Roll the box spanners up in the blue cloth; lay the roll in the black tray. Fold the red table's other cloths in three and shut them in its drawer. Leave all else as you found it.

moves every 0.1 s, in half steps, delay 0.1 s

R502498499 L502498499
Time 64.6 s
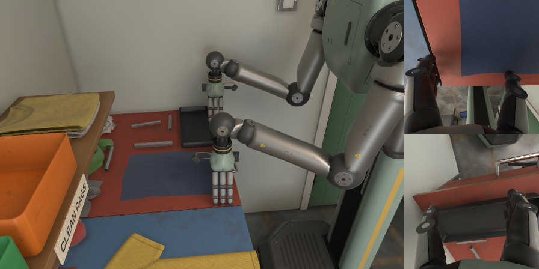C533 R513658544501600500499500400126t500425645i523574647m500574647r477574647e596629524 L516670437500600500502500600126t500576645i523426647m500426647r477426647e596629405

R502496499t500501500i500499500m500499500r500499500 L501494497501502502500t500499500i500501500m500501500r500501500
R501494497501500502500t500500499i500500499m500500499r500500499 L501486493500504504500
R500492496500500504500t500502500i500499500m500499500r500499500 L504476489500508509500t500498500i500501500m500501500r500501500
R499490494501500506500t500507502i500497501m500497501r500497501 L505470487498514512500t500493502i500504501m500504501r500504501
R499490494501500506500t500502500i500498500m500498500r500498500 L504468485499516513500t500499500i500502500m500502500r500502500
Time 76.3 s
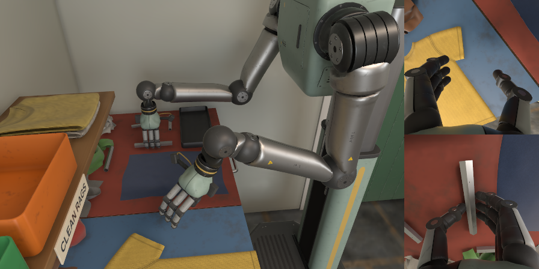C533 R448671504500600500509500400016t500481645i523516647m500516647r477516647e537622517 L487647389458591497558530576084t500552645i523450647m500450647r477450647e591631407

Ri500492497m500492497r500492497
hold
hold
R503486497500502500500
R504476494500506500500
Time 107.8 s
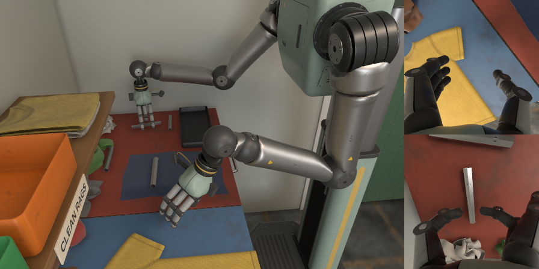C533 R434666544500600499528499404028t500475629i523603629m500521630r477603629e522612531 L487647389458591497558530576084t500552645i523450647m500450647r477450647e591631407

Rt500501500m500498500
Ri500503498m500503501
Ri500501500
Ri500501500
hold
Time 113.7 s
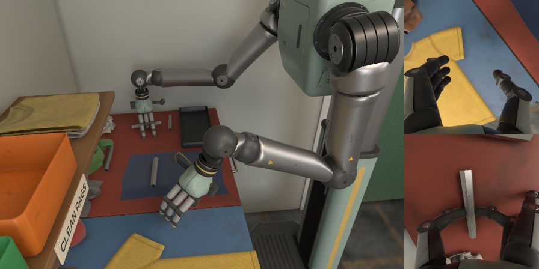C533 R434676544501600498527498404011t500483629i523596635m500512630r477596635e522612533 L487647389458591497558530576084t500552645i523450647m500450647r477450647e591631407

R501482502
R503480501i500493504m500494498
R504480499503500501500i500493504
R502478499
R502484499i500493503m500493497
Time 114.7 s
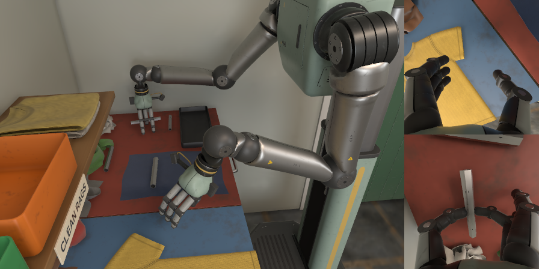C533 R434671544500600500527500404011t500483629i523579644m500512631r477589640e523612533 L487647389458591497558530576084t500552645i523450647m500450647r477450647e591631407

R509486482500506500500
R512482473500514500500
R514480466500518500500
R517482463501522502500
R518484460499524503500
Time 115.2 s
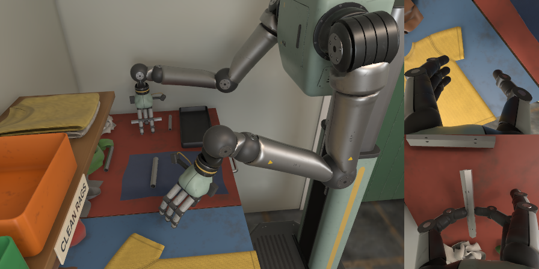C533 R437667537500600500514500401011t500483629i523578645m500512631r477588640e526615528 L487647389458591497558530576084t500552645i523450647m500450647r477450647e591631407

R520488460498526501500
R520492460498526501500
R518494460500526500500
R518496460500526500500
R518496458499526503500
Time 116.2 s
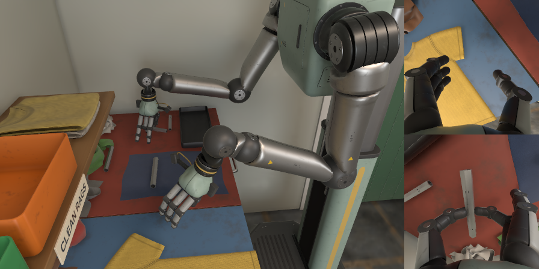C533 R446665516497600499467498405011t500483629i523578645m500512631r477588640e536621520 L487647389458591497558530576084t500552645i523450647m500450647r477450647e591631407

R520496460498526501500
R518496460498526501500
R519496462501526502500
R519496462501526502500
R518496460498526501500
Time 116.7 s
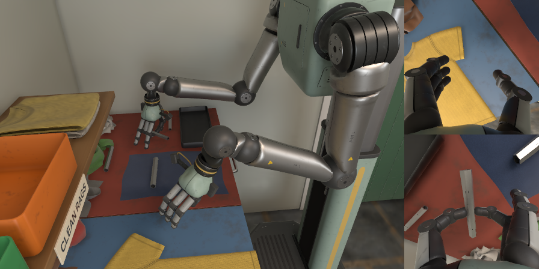C533 R450664506495600500445497416011t500483629i523578645m500512631r477588640e541624518 L487647389458591497558530576084t500552645i523450647m500450647r477450647e591631407

R518498460498526501500
R520500460498526501500
R520500458497526503500
R519498456497526503500
R522500457496526501500
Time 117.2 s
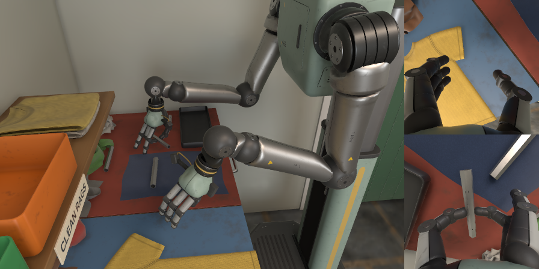C533 R455664494494600499426495433011t500483629i523578645m500512631r477588640e544625517 L487647389458591497558530576084t500552645i523450647m500450647r477450647e591631407

R522502457498526501500
R521502455498526501500
R521500455497526503500
R522500457497526503500
R523502456496526501500
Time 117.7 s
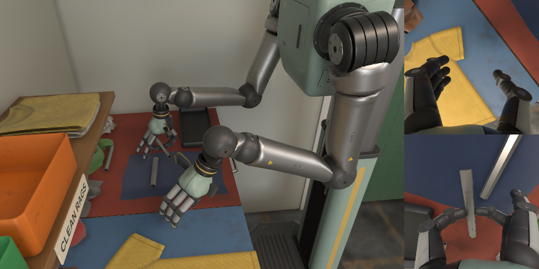C533 R461665482492600499412492453011t500483629i523578645m500512631r477588640e546626517 L487647389458591497558530576084t500552645i523450647m500450647r477450647e591631407

R522502457496526501500
R521502455496526501500
R519500456499526503500
R520504458499526503500
R518508460496526501500
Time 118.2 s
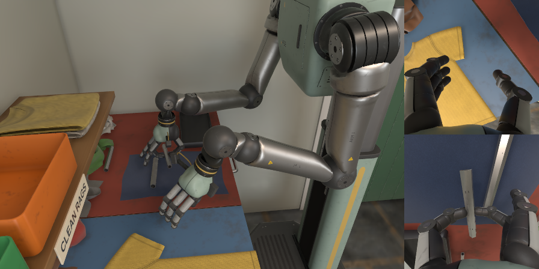C533 R466666469490599500403490479011t500483629i523578645m500512631r477588640e547626516 L487647389458591497558530576084t500552645i523450647m500450647r477450647e591631407

R515514463496520501500m500493496
R511518469498514501500
R507522477500510500500
R504522482500506500500
R503514491
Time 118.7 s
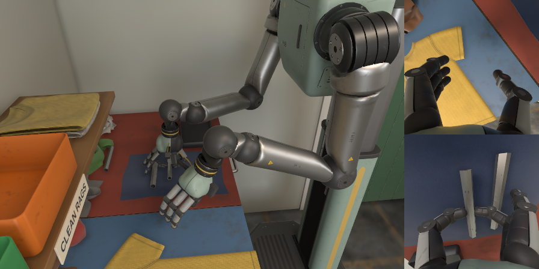C533 R468671461490599500401490492011t500483629i523578645m500512630r477588640e547626513 L487647389458591497558530576084t500552645i523450647m500450647r477450647e591631407

R503504497498500501500
hold
hold
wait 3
R501498504
hold
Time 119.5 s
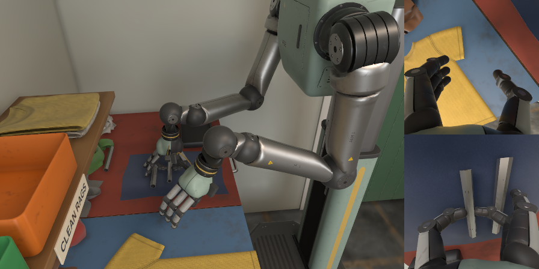C533 R469672460489599499401489493011t500483629i523578645m500512630r477588640e547626512 L487647389458591497558530576084t500552645i523450647m500450647r477450647e591631407

hold
hold
hold
R503502501
R503504501
R503504501
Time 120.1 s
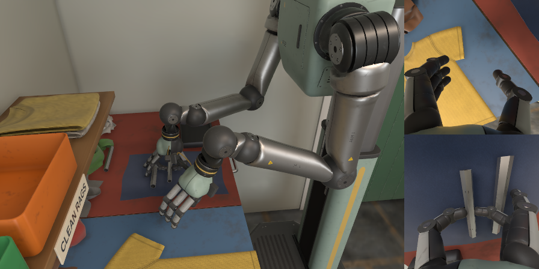C533 R469673461489599499401489493011t500483629i523578645m500512630r477588640e548626512 L487647389458591497558530576084t500552645i523450647m500450647r477450647e591631407

R501504502
R501504502
R503504501
R503504501
R503498501
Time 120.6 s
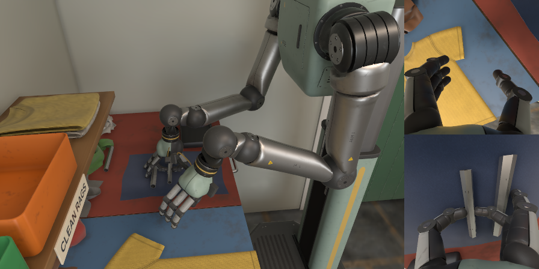C533 R469674461489599499401489493011t500483629i523579645m500512630r477588640e548626512 L487647389458591497558530576084t500552645i523450647m500450647r477450647e591631407

hold
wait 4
Rt500505498m500492496
Rt500504498i500503498m500494497r500502498
Rt500501499i500512493m500499499r500505497
Rt500499500i500514492m500503500r500512491
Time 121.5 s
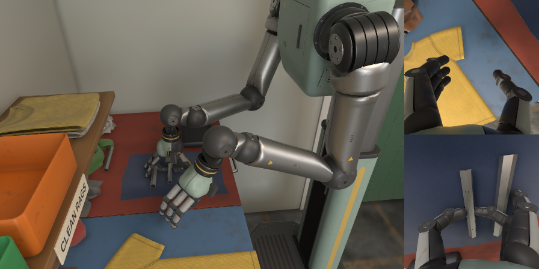C533 R469674461489599499401489493011t500483629i523580644m500512630r477588641e548626512 L487647389458591497558530576084t500552645i523450647m500450647r477450647e591631407

Ri500517489m500504500
Rt500499500i500513491m500504500r500509493
Rt500500501i500511492m500501500
Rt500497500m500503500r500504496
hold
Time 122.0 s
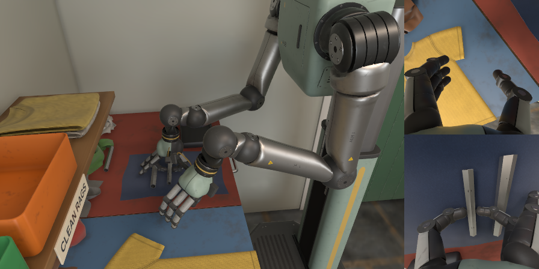C533 R469674461489599499401489493016t500482629i523602630m500516630r477600632e548626512 L487647389458591497558530576084t500552645i523450647m500450647r477450647e591631407

Ri500501499
Rr500503498
Ri500502498
Rr500504496
Rr500502498
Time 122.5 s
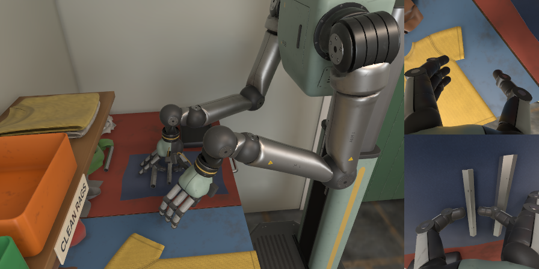C533 R469674461489599499401489493020t500480629i523601631m500518631r477601630e548626512 L487647389458591497558530576084t500552645i523450647m500450647r477450647e591631407

hold
hold
R501486502
R500474506t500499500m500501500
R499468517
R499468528501500497500
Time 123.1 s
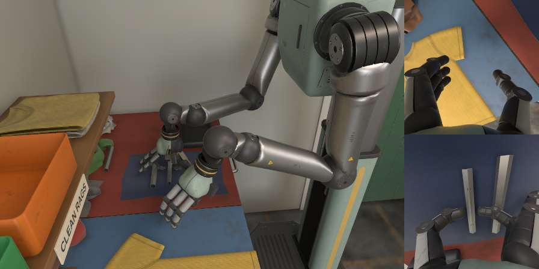C533 R468672461489599499401489493020t500480629i523601631m500518631r477603629e547626512 L487647389458591497558530576084t500552645i523450647m500450647r477450647e591631407

R496470539501500496500m500501500
R495474548501502496500t500499500
R494480557500502494500
R493484561500500494500
R495488563
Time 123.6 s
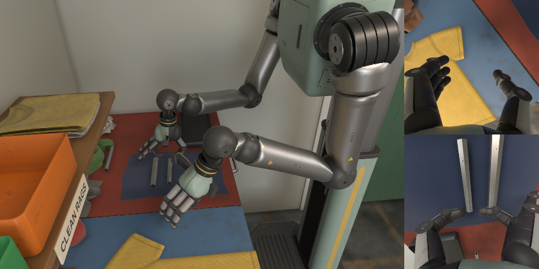C533 R467665472493600499400493493023t500479628i523601631m500519631r477603629e546626517 L487647389458591497558530576084t500552645i523450647m500450647r477450647e591631407

R496490565501500497500
R496494565
R495498563501500497500
R496498565
R496496565
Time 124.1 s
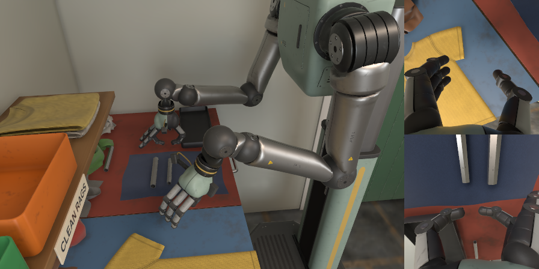C533 R465663490496600500400496493023t500479628i523601631m500520631r477603629e548627522 L487647389458591497558530576084t500552645i523450647m500450647r477450647e591631407

R496498565
R496500565501498497500
R496498565
R496498565
R496498565
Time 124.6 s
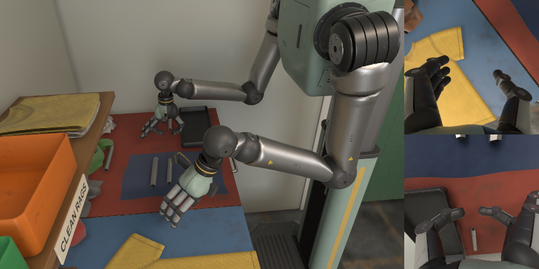C533 R464663507497600500400497492023t500479628i523601631m500520631r477603629e550627526 L487647389458591497558530576084t500552645i523450647m500450647r477450647e591631407

R496498565
R496498565501500497500
R497498562
R496498565
R496498565
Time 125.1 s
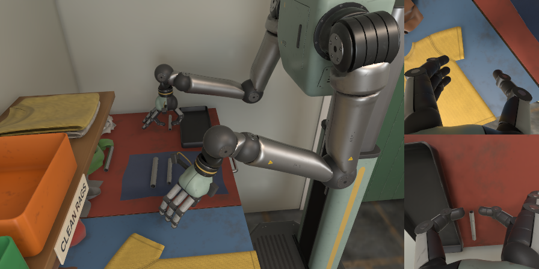C533 R462663526499600500400499492023t500479628i523601631m500520631r477603629e550627530 L487647389458591497558530576084t500552645i523450647m500450647r477450647e591631407

R496498565501500497500
R497500560
R497504556
R499508549
R499510540
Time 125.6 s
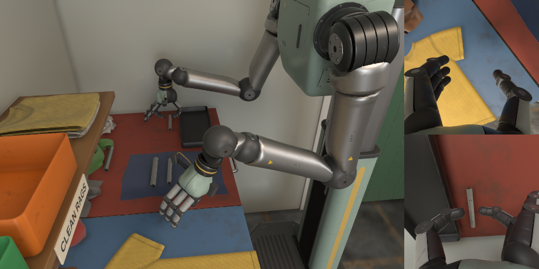C533 R461664542500600500400500492023t500479628i523601631m500520631r477603629e548626533 L487647389458591497558530576084t500552645i523450647m500450647r477450647e591631407

R500510532
R501506516
R502500506
hold
hold
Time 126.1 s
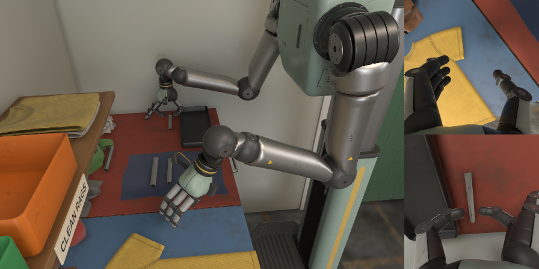C533 R460666549500600500400500492023t500479628i523601631m500520631r477603629e547626534 L487647389458591497558530576084t500552645i523450647m500450647r477450647e591631407

hold
hold
hold
R503498497
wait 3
R500504500
R500508500t500501501m500499500
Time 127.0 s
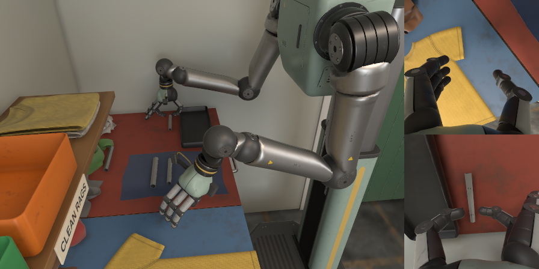C533 R461666548500600500400500492023t500479628i523601631m500520631r477603629e548626534 L487647389458591497558530576084t500552645i523450647m500450647r477450647e591631407

R501512502
R501514502i500502498
R503516501t500501500
R503514501
R501512502i500503497m500499500
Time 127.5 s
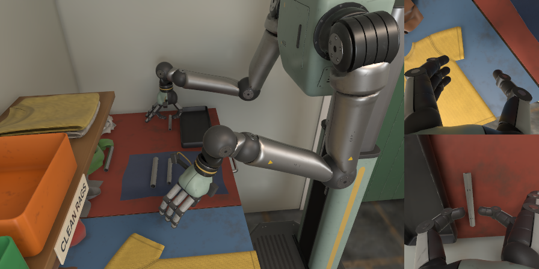C533 R460670549500600500400500492021t500480629i523600631m500519631r477603629e548626533 L487647389458591497558530576084t500552645i523450647m500450647r477450647e591631407

R500510500
R502506499
hold
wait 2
R502500499
R502502499
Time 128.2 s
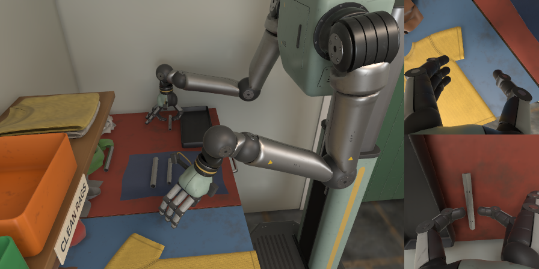C533 R460672549500600500400500492020t500480629i523601631m500518630r477603629e548626532 L487647389458591497558530576084t500552645i523450647m500450647r477450647e591631407

R502504499
R500504500
R500504500
R500504500
R500504500
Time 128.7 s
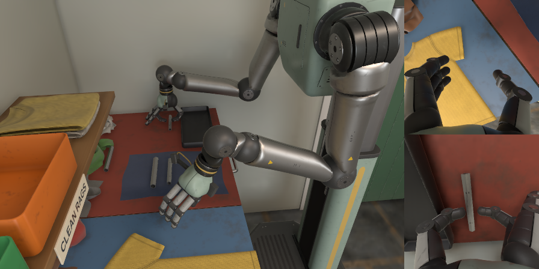C533 R460673549500600500400500492020t500480629i523601631m500518630r477603629e548626532 L487647389458591497558530576084t500552645i523450647m500450647r477450647e591631407

R500504500
R502504499
R502504499
R500504500
R500504500
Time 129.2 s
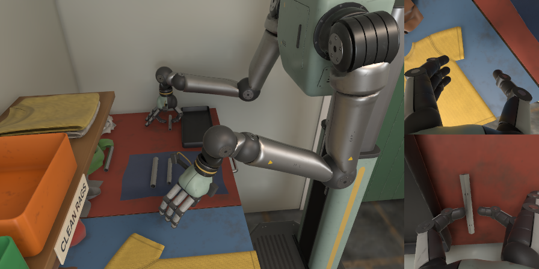C533 R460675549500600500400500492020t500480629i523601631m500518630r477603629e547626532 L487647389458591497558530576084t500552645i523450647m500450647r477450647e591631407

R500504500
R502504499
R502506499
R502506499t500501500
R502498499
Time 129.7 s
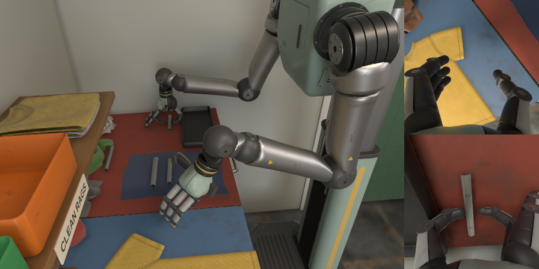C533 R459676549500600500400500492020t500480629i523601631m500518630r477603629e547626531 L487647389458591497558530576084t500552645i523450647m500450647r477450647e591631407

hold
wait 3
Rt500499500
Rt500501500i500502498m500499500
Rt500504500m500496500
Rm500495500
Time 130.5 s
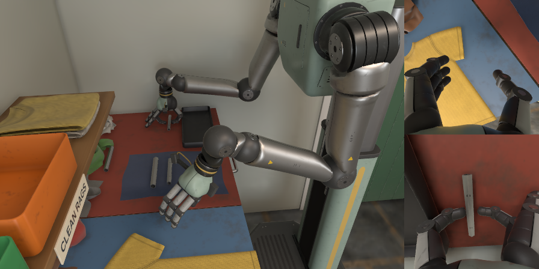C533 R459676549500600500400500492019t500481629i523600631m500517630r477603629e547626531 L487647389458591497558530576084t500552645i523450647m500450647r477450647e591631407

Rt500504500m500495500
Rt500504500m500495500
Rt500499500m500499500
Rt500501499i500501499m500496498r500497502
Rt500502498i500498502m500493496r500494505
R502500499t500503498i500494505r500494505
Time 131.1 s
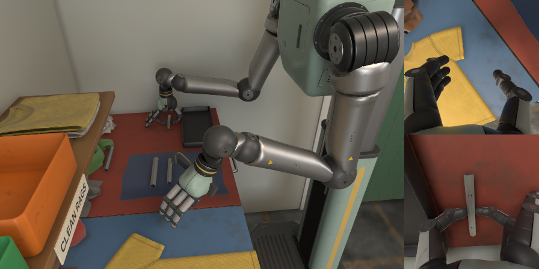C533 R459676549500600500400500492011t500484629i523600632m500513631r477601630e547626531 L487647389458591497558530576084t500552645i523450647m500450647r477450647e591631407

Rt500505498i500492506m500493497r500494505
Ri500492506r500494505
R503502501499500498500i500492506r500494505
Rr500493505
R504502499
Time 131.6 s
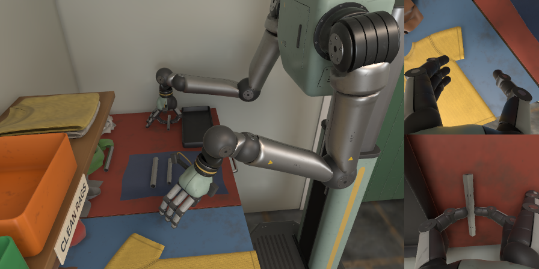C533 R459676549499600500400499492009t500485629i523596635m500512630r477596635e547626531 L487647389458591497558530576084t500552645i523450647m500450647r477450647e591631407

hold
Rt500503498i500496503m500495498r500493504
hold
Ri500498501r500493504
hold
R502498499500500500500
